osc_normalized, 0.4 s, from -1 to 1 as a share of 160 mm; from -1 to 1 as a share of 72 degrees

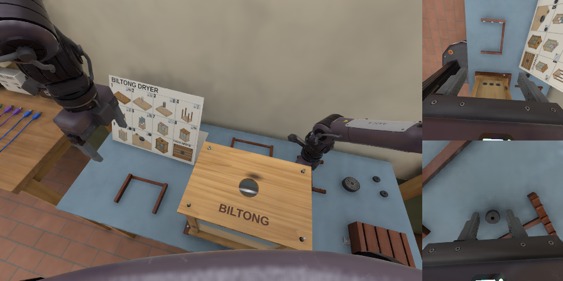R 472 -396 14, 0 0 -100, 65 -76 0, 48. L 414 218 375, -1 0 -100, 94 -35 0, 94. Base. Head -4 54. Camera 128 -6 744, 58 -4 -81, -7 -100 0

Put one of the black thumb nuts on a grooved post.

[0.000, 0.000, 0.000, 0.001, 0.002, 0.000, 1.00, 0.000, 0.000, 0.000, 0.000, 0.000, 0.000, -0.70, 0.000, 0.000, 0.000, 0.000, 0.000]
